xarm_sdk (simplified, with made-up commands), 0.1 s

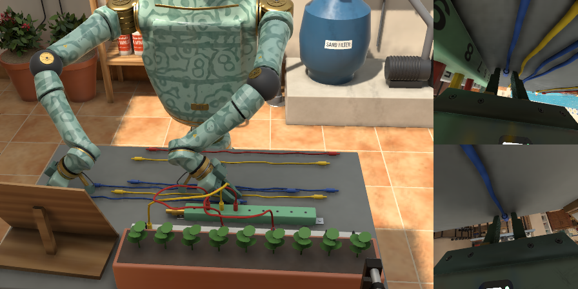R 491 -429 16, 0 -71 -70, 100 1 -2, 24. L 485 142 16, 6 70 -71, -100 10 1, 24. Base. Camera 1611 230 993, -81 -10 -57, -10 99 -3
right.set_servo_cartesian([490.8, -428.7, 15.8, -178.7, 45.6, 91.7])
right.set_gripper_position(185)
left.set_servo_cartesian([485.2, 142.3, 15.6, 179.5, 45.0, -95.9])
left.set_gripper_position(186)
base.move(0.0, 0.0, 0.0)

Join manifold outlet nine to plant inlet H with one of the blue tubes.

right.set_servo_cartesian([490.7, -429.8, 14.8, -178.6, 45.6, 91.7])
left.set_servo_cartesian([485.0, 142.2, 15.2, 179.4, 45.0, -95.9])
